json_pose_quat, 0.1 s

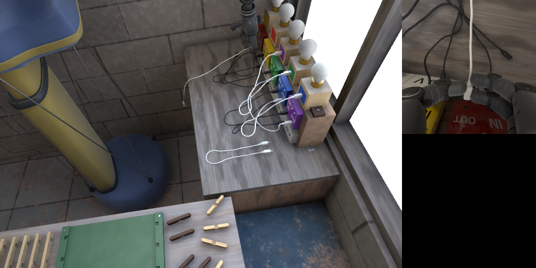R 824 -120 882, 10 -3 -99, 16 99 -1, 4, tips 0 -15 158, 15 11 159, -15 13 160. Camera 296 -1047 1683, 14 57 -81, 93 -36 -10
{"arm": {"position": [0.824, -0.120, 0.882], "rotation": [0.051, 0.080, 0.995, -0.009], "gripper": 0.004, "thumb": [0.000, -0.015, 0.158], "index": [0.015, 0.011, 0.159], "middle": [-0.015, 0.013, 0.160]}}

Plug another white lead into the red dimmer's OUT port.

{"arm": {"rotation": [0.052, 0.080, 0.995, -0.009], "gripper": 0.000, "thumb": [0.000, 0.002, 0.147], "index": [0.015, -0.002, 0.152], "middle": [-0.015, -0.003, 0.151]}}
